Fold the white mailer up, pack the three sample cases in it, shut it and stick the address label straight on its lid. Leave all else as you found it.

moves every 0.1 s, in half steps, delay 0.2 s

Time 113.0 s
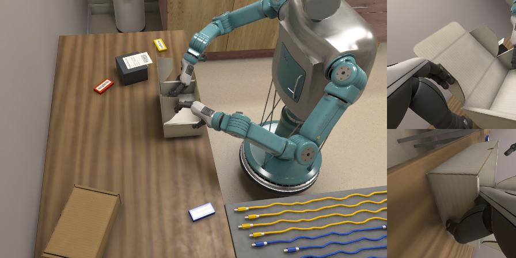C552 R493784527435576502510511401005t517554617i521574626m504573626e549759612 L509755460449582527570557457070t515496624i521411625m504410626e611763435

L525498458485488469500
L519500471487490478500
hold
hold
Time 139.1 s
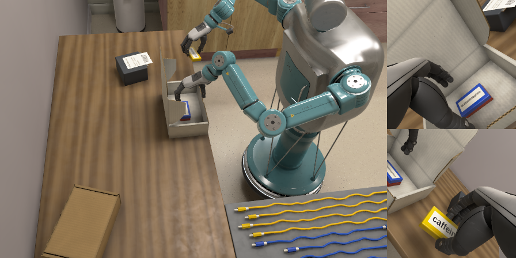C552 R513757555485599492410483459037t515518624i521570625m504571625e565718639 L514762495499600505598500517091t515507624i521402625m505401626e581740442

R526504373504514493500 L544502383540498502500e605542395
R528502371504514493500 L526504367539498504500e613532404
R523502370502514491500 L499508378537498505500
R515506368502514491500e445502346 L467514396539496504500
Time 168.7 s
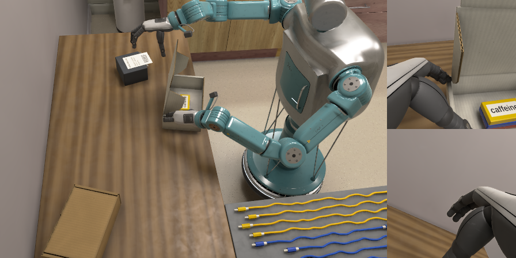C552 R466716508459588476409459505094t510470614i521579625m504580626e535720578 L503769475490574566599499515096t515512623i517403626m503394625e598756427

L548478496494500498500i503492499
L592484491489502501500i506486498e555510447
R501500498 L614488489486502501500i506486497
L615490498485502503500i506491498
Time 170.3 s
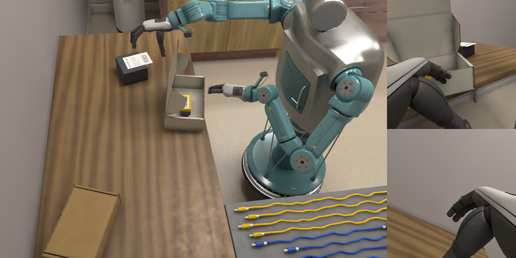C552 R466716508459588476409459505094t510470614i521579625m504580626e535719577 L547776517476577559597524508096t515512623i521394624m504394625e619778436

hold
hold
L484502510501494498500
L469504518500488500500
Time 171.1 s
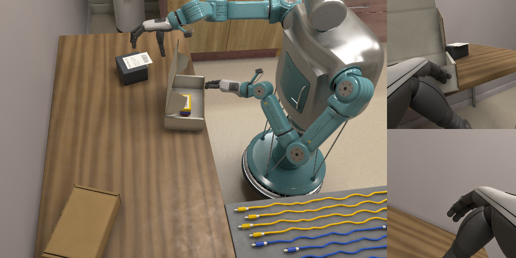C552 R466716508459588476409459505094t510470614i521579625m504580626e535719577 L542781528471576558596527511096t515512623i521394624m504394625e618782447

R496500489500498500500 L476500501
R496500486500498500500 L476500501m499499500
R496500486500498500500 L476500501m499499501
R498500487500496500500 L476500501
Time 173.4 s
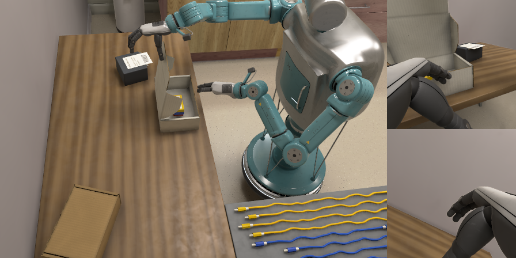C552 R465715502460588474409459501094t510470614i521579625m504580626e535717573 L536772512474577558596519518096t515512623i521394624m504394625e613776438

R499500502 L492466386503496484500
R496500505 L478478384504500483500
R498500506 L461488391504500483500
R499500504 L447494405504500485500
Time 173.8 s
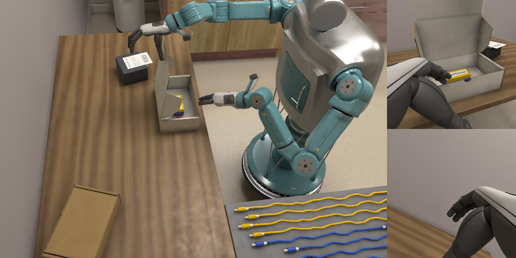C552 R464716502460588474409459501094t510470614i521579625m504580626e535717573 L535765490480579559597509521096t515512623i521394624m504394625e614769425

L421506436506500490500
R499500502 L396514462508500494500
L382518478508502496500
L387518485508502499500
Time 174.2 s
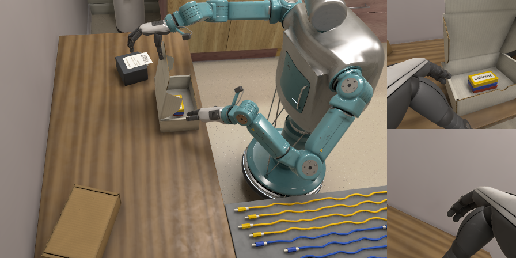C552 R464715503460588474409459501094t510470614i521579625m504580626e535717574 L521764473488577562598498520096t515512623i521394624m504394625e611761418

L430512493506500500500
hold
L499502502
hold
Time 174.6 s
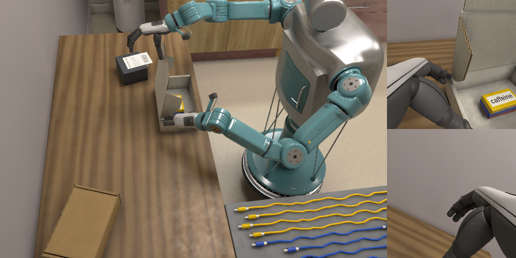C552 R464716503460588474409459501094t510470614i521579625m504580626e535717574 L503767470491574567598495519096t515512623i521394624m504394625e598756426

L499504502
L499510507
L500516513
L499520510
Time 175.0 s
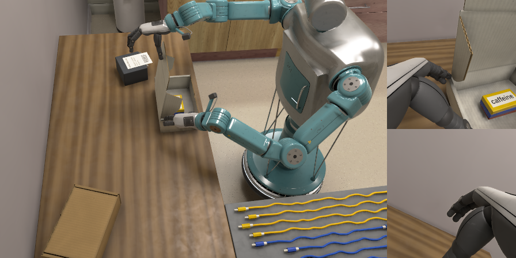C552 R464716503460588474409459501094t510470614i521579625m504580626e535717574 L503767470490574566598496519096t515512623i521394624m504394625e598756426

L499522504
L500524503
L500530503i498500500
L502530504t497499500
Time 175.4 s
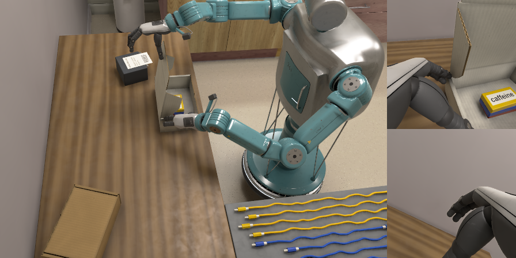C552 R464715503460588474409459501094t510470614i521579625m504580626e535717574 L502770472489574567598497519096t518513623i523394624m504394625e599757427

Lt495498500
Li495500499
Lt493497500
Lt492497501i494500500
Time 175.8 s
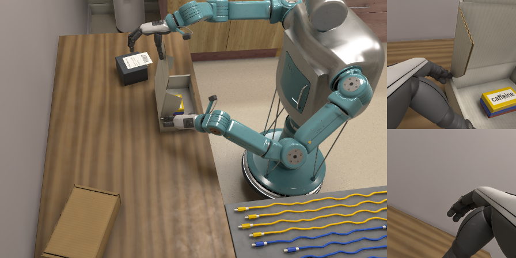C552 R464715503460588474409459501094t510470614i521579625m504580626e535717574 L502770471489573567598497519096t519514622i524394624m504394625e599758427

R510504503 Lt492496501
R545514509500500494500 Lt491495501i494501500
R574526515501498493500 Lt491495501
R582536517501498493500t497499499 Lt490495500i494500499
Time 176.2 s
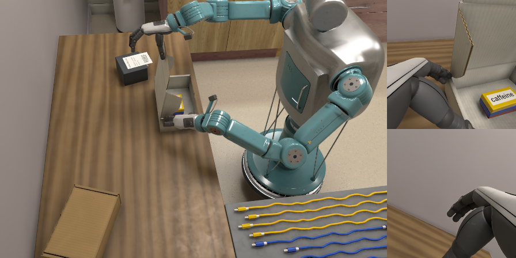C552 R469716504461588474408460501094t510470614i521579625m504580626e535719576 L502770472489573567598497519096t518514623i523394624m504394625e599758427

R569534514t494499498 Lt490495501i494501500
R536520507501500496500t490499497
R510508501t491498496 L500532503495498496500t490494501i494502500
R498504499t495497497
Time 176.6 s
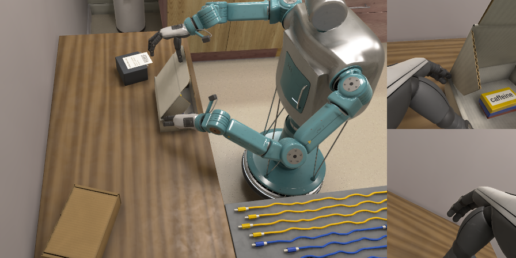C552 R483722506463589473408462500093t507471614i521579625m504580626e536725582 L502770472489573567598497519096t517514623i522393624m504394625e599758427

Rt496499498 Lt490493500i494503500
Rt496502500 Lt490493501i494505501
R498504499t497504501 Li494506501
R520520501t501503502e501506514 Lt489492501i494508502
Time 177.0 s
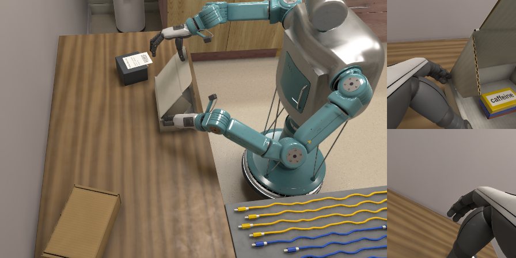C552 R484722506464590474407463500094t500471612i521579625m504580626e536725582 L502770472489573567598497519096t516514622i521394623m504394625e599757427

R547542506500498497500t508500502 Lt489491501i494510502
R559558511t516498502 Lt489490501i495511503
R559562508t514498502 Li495513503
R554568507501500498500t509497500 L502534501t490489501i495514503m501500500
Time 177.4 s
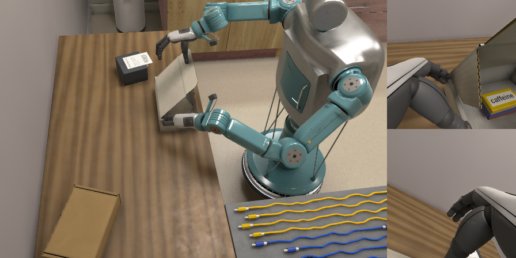C552 R491728507465590473407464500090t503474615i521579625m504580626e536727584 L502770472488573567598498520096t516515622i521395624m504394625e599758427

R549572507t505495498 Lt490488502i495515503
R542578507502502501500t508493495 Lt490487502
R536582507500502506500t509493495e519542521
R530580505498504514500t506494495e520542522 Lt490488501
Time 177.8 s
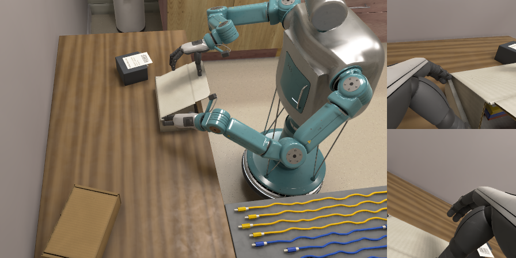C552 R503742509465590474407464499093t515472616i521579625m504580626e539737589 L502770472488573567598498520096t515515622i521396624m504394625e598757428

R526576506498506521500t498497497 Lt490489501
R526570504497508529500t488500500 Lt491491500
R524564499497508534500t483504502 Lt491492500
R524548484496508536500t483505502
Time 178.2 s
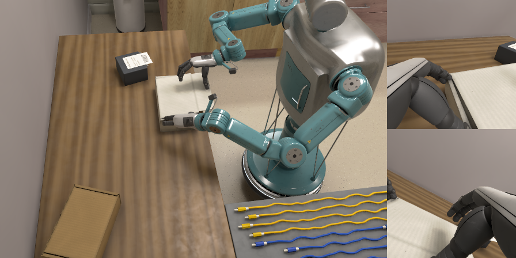C552 R510760511450583474414450504096t519466611i521579625m504580626e545749593 L502769472489573567598498519096t513514622i521397625m504394625e598757427

R524534465497508534500t484505500e515536452 Lt493493500
R523528451500508531500t488505499e512530437 Lt497493501
R518522445499508528500t494502499e520534433 Lt500493501
R511520441498506524500t506499501e530544437 Lt498493501
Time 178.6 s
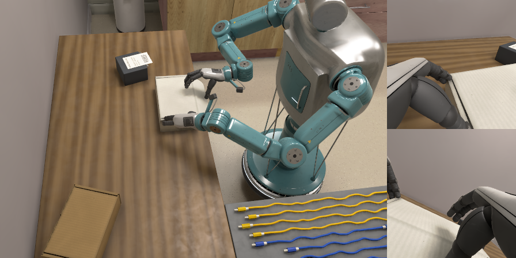C552 R515766506432569475427432510091t500473614i521579625m504580626e548756588 L502770472487574567598499520096t514514621i521397625m504394625e599758428

R504518443497504519500t516495502e538546443 Lt499493501
R492498459498504514500t518492500e525526461 Lt499493502
R481474482498504512500t517493499e504500480 Lt497493502
R472464492498502506500t516494497e488486492
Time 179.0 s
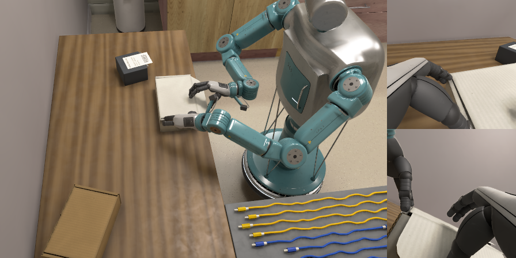C552 R518769495422558478439422513092t502472614i521579625m504580626e554765575 L502770472487574566598499520096t516514620i521397625m504394625e599758427

R465462491t516495496e484480494
R458466491500500494500t514496496e481478494 Lt501494502
R452470491500498484500t507499500 Lt497493502
R449474489502496473500t497504504 Lt498494502
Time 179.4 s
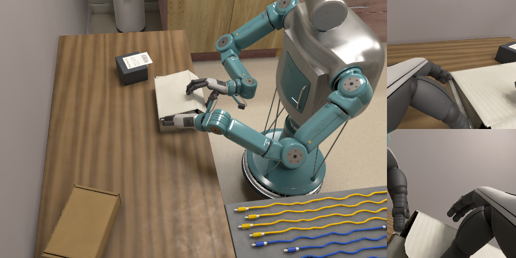C552 R514762493420556477441420513096t516465610i521579625m504580626e553763573 L502770472487574566598500520096t516514621i522397625m504394625e599758427

R449478489502494467500t487505504 Lt496493501i494513502
R452490488502494470500t484507502 Lt497494501
R452502491504494474500t486507501 Lt497494501
R465504494501496483500t492504500 Lt496495501
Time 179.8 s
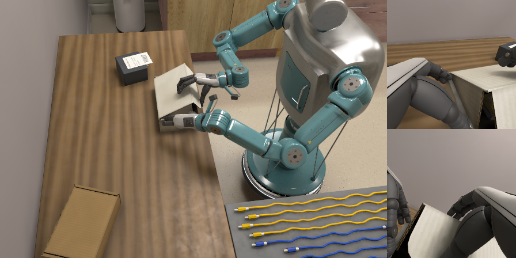C552 R506758491434571475426434509095t511469614i521579625m504580626e549759572 L502770472487574566598500520096t517513621i522397625m504394625e599758427

R481502497t503501502 Lt498497501i493512502
Rt513496501 Lt501502501i493512502
Rt514493498 Lt502504501
Rt517490495 Lt502505500
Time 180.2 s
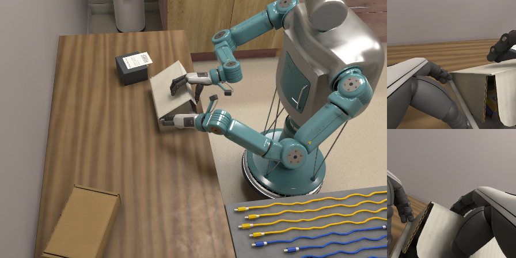C552 R501758491442577474419442506089t504475616i521579625m504580626e548757572 L502770472485574566598501520096t513508623i522398625m504394625e600759427

R492502501500498500500t514491494
R485500505500492500500t508496496e491490523 Lt501504499
R481500507500488500500t500500499 Lt501503499
R485500505500492500500t493504503 Lt501503499
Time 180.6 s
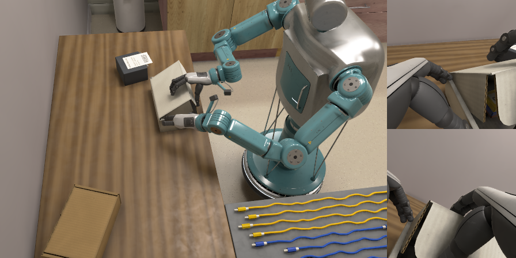C552 R501758491443577473419442505096t519465611i521579625m504580626e548756573 L502770472485574566598502520096t514511623i522398625m504394625e600759427

Rt487505504 Lt501500500
R494502500t485506503 Li492512502
Rt487505501 Lt500498501
Rt492505501
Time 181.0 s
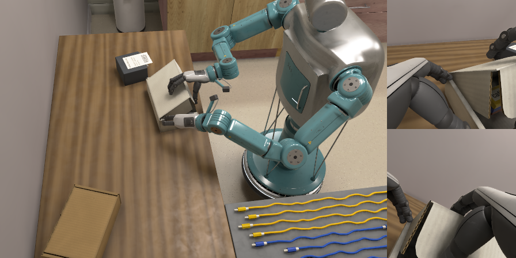C552 R499758492444577471419442501095t510470614i521579625m504580626e547755577 L502770472485574566598502520096t515514622i522398625m504394625e600759427

Rt499504502
Rt507501502
R494502498t514496500
R493502496t514494498
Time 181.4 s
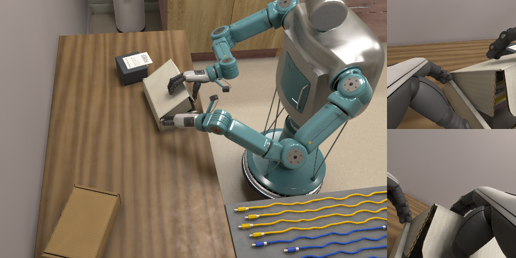C552 R499758492444577471419442501091t503474615i521579625m504580626e547755577 L502770472485573566598502520096t515512623i521398625m504394625e600759427

R491504492t514494497 Lm500500501
R491504489t511495496
R491502489t505496496
Rt498499499
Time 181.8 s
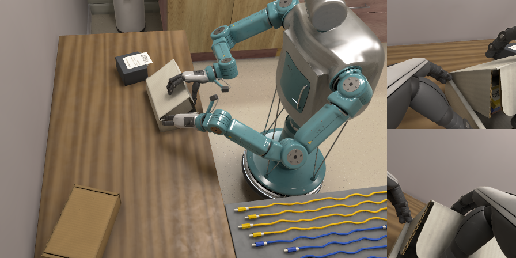C552 R498758491444578471419442501096t518467612i521579625m504580626e547755576 L502770472485574566598502520096t515512623i521398625m504393626e600759427

Rt489503502
Rt486508505
Rt485510504 Lm500501500
Rt487510503
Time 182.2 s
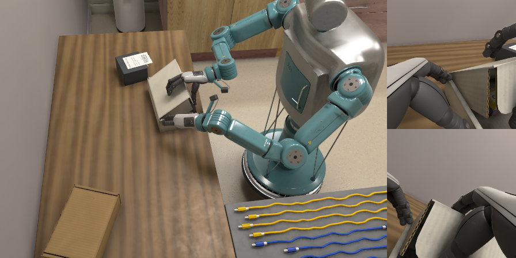C552 R498758491444578470419442501096t514467612i521579625m504580626e546755576 L502770472485574566598502520096t515512623i521398625m504393626e600759427

Rt491506500
Rt498501500
Rt506494498
Rt514492499
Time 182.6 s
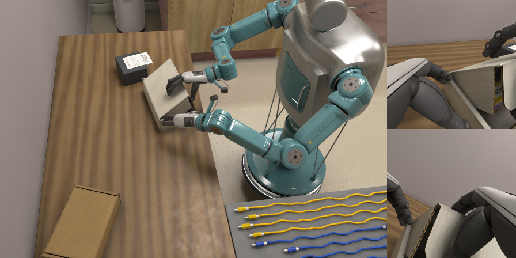C552 R498758491444577471419442501088t500477615i521579625m504580626e546755576 L502770472485574566598502520096t515512623i521398625m504394626e600759427

Rt518493498 Lm500500499
Rt514493497i500487500m500486500
Rt511492494i501485499m500484498
Rt508497497i501480496m500481494
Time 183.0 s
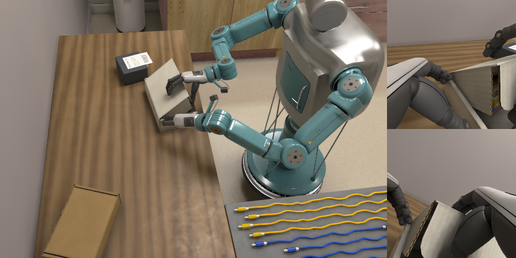C552 R498758491444578471419442501094t512470614i521579625m504579626e546755576 L502770472485574566598502520096t515512623i521398625m504394625e600759427

Rt506500500i500480494m501481492
Rt500504503i499481492m501482491
R498502499500500500500t492505504i498482491m501483490 Lm500500501
Rt486506503i498483489m500483489
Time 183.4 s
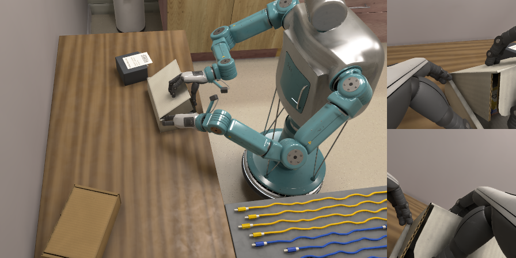C552 R497758491444577471419441501077t521464610i522553621m505559621e546755576 L502770472485574566598502520096t515512623i521398625m504394625e600759427

Rt484507503i497484489m500484489
Rt485508502i497485487m500486487
Rt489507502i495487486m501487486
hold
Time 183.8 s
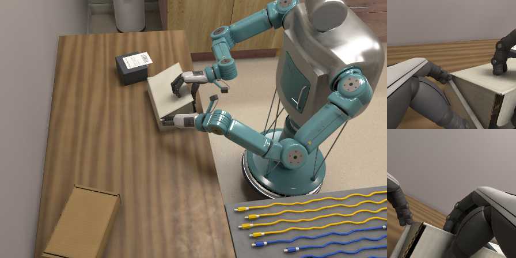C552 R498758490444577470419441501058t508467611i520537611m505544612e546755576 L502770472485574566598502520096t515512623i521397625m504394626e600759427

Rt488507501m500490485
Rt492507502m499491485
R496504499t491507502m499492485
R496506499501500496500t490508500m500497489 Lm501499499
